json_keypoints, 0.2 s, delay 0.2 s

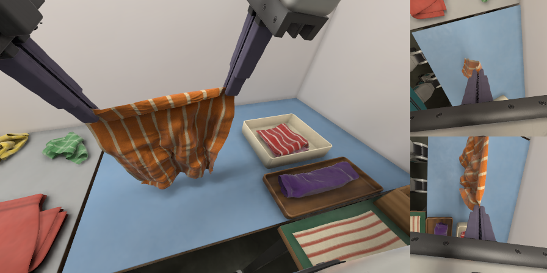R 394 -139 322, 34 10 -93, 94 -3 34, 2. L 399 109 304, 33 -12 -94, 93 -14 35, 2. Base. Head -15 42. Camera 151 -22 436, 72 -19 -67, -26 -97 0
{"right": {"points": [353.1, -151.9, 434.2, 383.8, -139.0, 318.3, 404.5, -139.7, 325.9]}, "left": {"points": [359.1, 123.8, 416.4, 409.3, 107.8, 308.0, 388.7, 110.9, 300.3]}, "base": [0.0, 0.0, 0.000], "head": [-0.263, 0.732]}

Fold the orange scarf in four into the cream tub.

{"right": {"points": [354.0, -153.9, 433.2, 385.5, -142.0, 317.6, 404.3, -142.7, 324.4]}, "left": {"points": [360.0, 124.6, 414.7, 410.5, 109.9, 306.2, 388.9, 113.2, 298.2]}, "head": [-0.264, 0.732]}
